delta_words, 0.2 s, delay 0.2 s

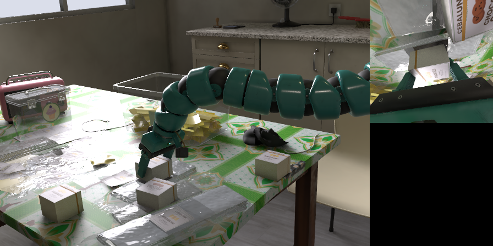R -111 467 1034, -33 89 32, -70 -1 -72, 72. Camera 1266, -2 32 95, 100 6 0

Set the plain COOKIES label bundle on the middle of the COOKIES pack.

R down 3 tipaway 0 open 28
